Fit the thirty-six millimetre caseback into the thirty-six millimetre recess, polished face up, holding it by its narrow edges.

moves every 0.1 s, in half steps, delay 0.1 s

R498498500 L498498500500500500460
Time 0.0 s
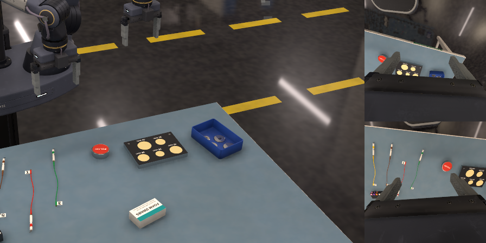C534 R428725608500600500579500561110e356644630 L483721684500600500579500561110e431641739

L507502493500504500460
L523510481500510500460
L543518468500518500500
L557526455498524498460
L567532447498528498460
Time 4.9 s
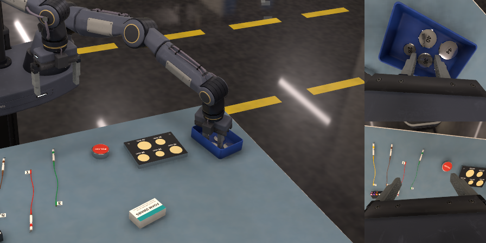C534 R428725609500600500579500561110e356644630 L548784635511598519586500449039e482708673

L498500500500500500488
hold
hold
hold
hold
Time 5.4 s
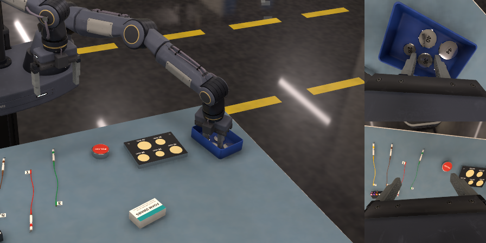C534 R428725609500600500579500561110e356644630 L548784635511598519586500449036e482708672

hold
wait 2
L499486504
L501472506
L501450504
L496436503
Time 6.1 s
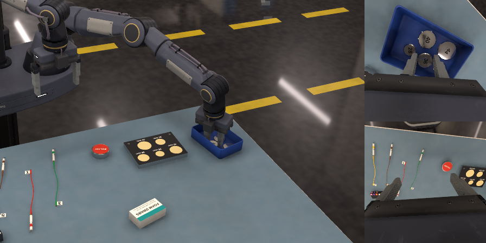C534 R428725608500600500579500561110e356644630 L548781635511598519586500449035e482705673

L476444492
L449462479
L424478465498500502500
L409488458
L400496454496500503500
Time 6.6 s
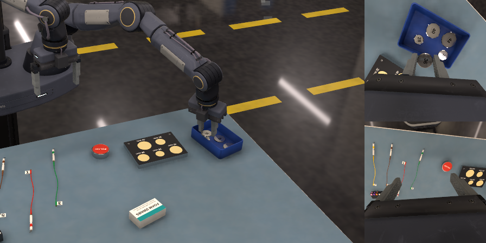C534 R428725609500600500579500561110e356644630 L536770629510598518586500449035e477689673

L400500456
L398502454496500503500
L402504455
L402510455496500503500
L404512457
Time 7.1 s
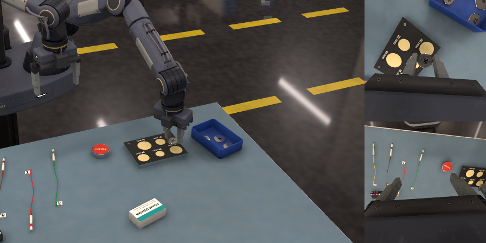C534 R428725608500600500579500561110e356644630 L512771618509598516586500449035e469681670

L416516463
L436518471498500500500
L456518480e494508489
L473514489498500502500e501510494
L487510496
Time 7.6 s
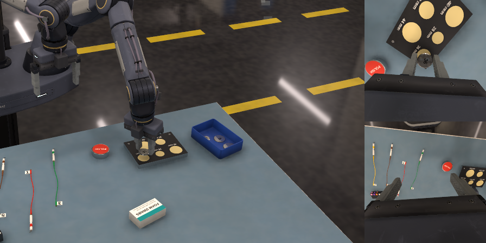C534 R428725608500600500579500561110e356644630 L493776608509599514586500449035e463679664

hold
hold
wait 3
L500498502
hold
hold
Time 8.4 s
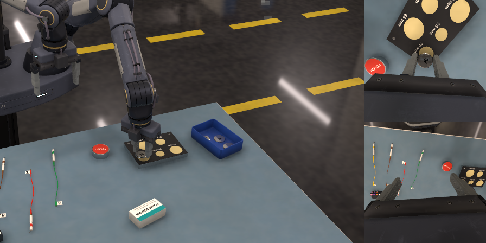C534 R428725608500600500579500561110e356644630 L491777608508599514586500449035e463680664

hold
L503510506
L508518511
L506518511
L503512506498500498500
